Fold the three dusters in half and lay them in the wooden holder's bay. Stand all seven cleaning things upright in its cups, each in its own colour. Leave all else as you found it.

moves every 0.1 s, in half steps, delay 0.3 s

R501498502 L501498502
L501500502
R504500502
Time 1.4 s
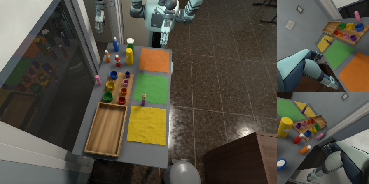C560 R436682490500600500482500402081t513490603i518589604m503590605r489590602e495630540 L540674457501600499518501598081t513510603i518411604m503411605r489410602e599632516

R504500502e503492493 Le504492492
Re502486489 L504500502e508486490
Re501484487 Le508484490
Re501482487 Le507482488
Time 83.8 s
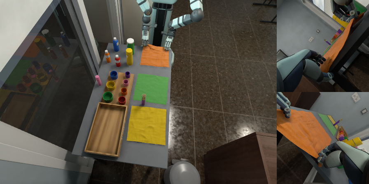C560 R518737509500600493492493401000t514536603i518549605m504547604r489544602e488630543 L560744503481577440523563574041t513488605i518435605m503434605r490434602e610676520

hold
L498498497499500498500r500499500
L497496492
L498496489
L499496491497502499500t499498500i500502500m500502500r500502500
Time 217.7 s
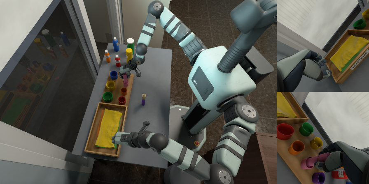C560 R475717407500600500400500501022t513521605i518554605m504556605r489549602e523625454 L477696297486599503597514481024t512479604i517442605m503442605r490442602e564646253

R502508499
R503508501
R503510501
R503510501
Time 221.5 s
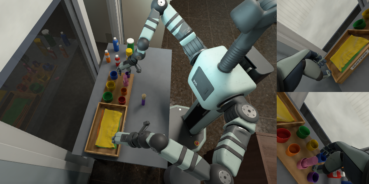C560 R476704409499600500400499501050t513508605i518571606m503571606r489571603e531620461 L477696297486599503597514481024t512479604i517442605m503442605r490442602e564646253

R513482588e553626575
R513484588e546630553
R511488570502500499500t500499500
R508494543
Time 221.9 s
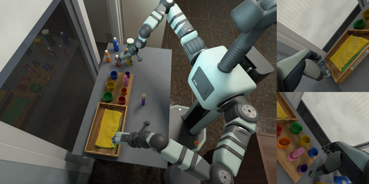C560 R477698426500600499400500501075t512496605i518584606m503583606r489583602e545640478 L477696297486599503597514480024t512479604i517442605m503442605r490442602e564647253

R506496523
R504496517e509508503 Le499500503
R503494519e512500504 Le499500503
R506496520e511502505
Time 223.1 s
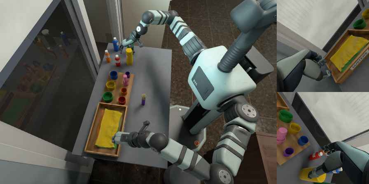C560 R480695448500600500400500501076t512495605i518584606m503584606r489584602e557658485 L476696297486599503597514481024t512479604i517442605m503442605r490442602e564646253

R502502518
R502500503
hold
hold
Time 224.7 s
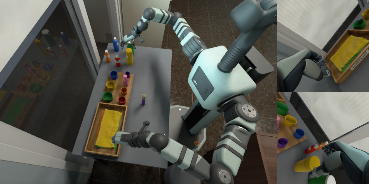C560 R481697459500600500400500501076t512495605i518584606m503584606r489584602e562661486 L476696297486599503597514480024t512479604i517442605m503442605r490442602e564646253

R504534507
R504536502
R503534501e511500502
R502532499i499499500m500499500r500497500e508500502
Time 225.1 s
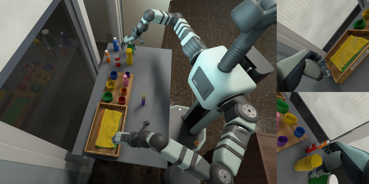C560 R481703461500600500400500502076t512495605i518584606m503584606r489584602e565663486 L477696297486599503597514481024t512479604i517442605m503442605r490442602e564646253

R503524498t500504500i499496500m500496500r500495500e506500501
R503514498i500496500
R503506498i500497500m500496500
R502500499t500499500i500501500m500500499
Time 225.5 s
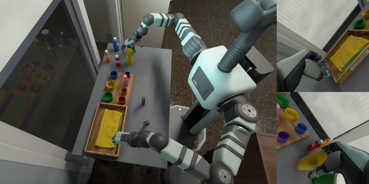C560 R481710461500600500400500502075t512495605i518583606m503583606r489582602e567664487 L476696297486599503597514480024t512479604i517442605m503442605r490442602e564646253

Rt500506501i500497500m500498500
Rt500500499i500500499r500498500
Rt500502499i500497499m500495500r500494500
Rt500501499i500496500m500495500
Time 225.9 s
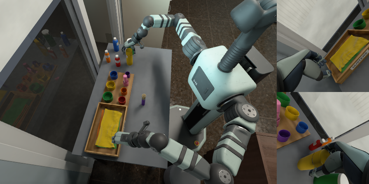C560 R481712461500600500400500502069t512498605i518580606m503579605r489579602e567664487 L476696297486599503597514481024t512479604i517442605m503442605r490442602e564646253

Rt500504500i500494500m500495500r500494500
Rt500505500i500494500m500495500r500494500
Rt500505500i500495500m500495500r500494500
Rt500505500i500494500m500495500r500495500
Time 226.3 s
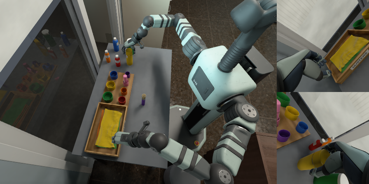C560 R481712461500600500400500502061t513502604i517575605m503574605r489574602e567664487 L476696297486599503597514481024t512479604i517442605m503442605r490442602e564646253

Rt500505500i500495500m500495500r500495500
Rt500505500i500495500m500495500r500495500
Rt500501500i501500500m500498500r500495500
Rt500508500i500496500r500498500
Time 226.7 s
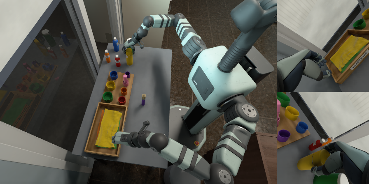C560 R481712461500600500400500502048t513507604i517568605m503568605r489567602e567664487 L476696297486599503597514481024t512479604i517442605m503442605r490442602e564646253

Rt501518498i500491499m500496499
Rt502524496i499487498m500493498
hold
Rt501523495i499485497m500490498r500498500
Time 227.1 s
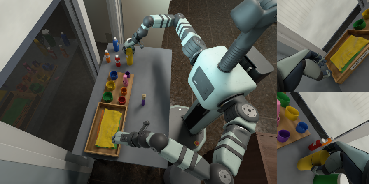C560 R481712461500600500400500502045t513509605i518567605m503567606r489562602e567664487 L476696297486599503597514480024t512479604i517442605m503442605r490442602e564646253

hold
hold
R502488499m501491498
R503474498
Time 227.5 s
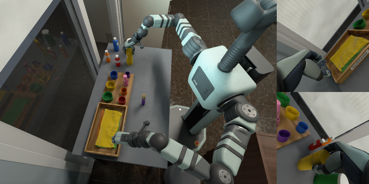C560 R481712461500600500400500502043t513511604i517566605m503567605r489561602e567664487 L476696297486599503597514481024t512479604i517442605m503442605r490442602e564646253

R502454496
R501438494
R497432492
R495434486
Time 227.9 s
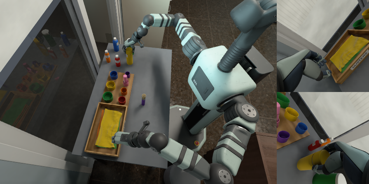C560 R481707461500600500400500502043t513511604i517566605m503567605r489560602e566663487 L476696297486599503597514480024t512479604i517442605m503442605r490442602e564646253

R489446476
R484458465
R477474452
R472486441501500502500
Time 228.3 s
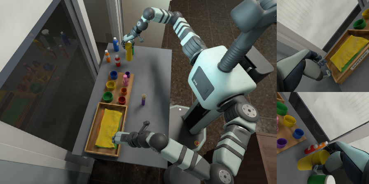C560 R480695458500600500400500502043t513511604i517566605m503567605r489560602e560659486 L477696297486599503597514481024t512479604i517442605m503442605r490442602e564646253

R468492435
R465492434
R466494436
R468494435
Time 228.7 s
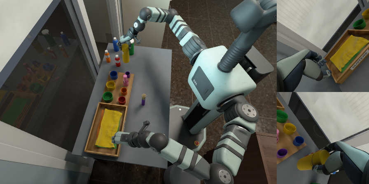C560 R474691446500600500400500502043t513511604i517566605m503567605r489560602e550652483 L476696297486599503597514481024t512479604i517442605m503442605r490442602e564646253

R468494435
R468494435
R468494435e448460455
R468494435e452452450
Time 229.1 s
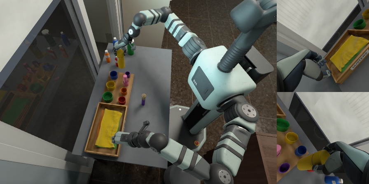C560 R466691432500600500400500502043t513511604i517566605m503567605r489560602e538646476 L476696297486599503597514480024t512479604i517442605m503442605r490442602e564646253

R466492436e454454447
R466494436501500502500e455464444
R466496436
R470502438
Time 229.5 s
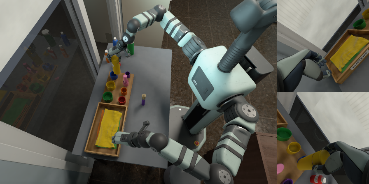C560 R458690418500600500400500501043t513511604i517566605m503567605r489560602e528637466 L476696297486599503597514481024t512479604i517442605m503442605r490442602e564646253

R475512445
R481524455
R489524469
R494516480
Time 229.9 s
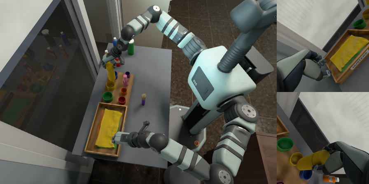C560 R452692405500600500400500501043t513511604i517566605m503567605r489560602e519632454 L476696297486599503597514481024t512479604i517442605m503442605r490442602e564646253

R499508491
hold
hold
R503496501
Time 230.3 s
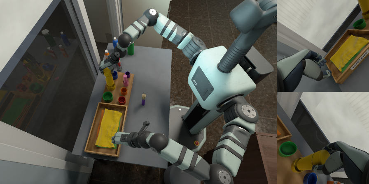C560 R449696400500600500400500501043t513511604i517566605m503567605r489560602e516633450 L476696297486599503597514480024t512479604i517442605m503442605r490442602e564646253

hold
hold
R503496501
R501496502
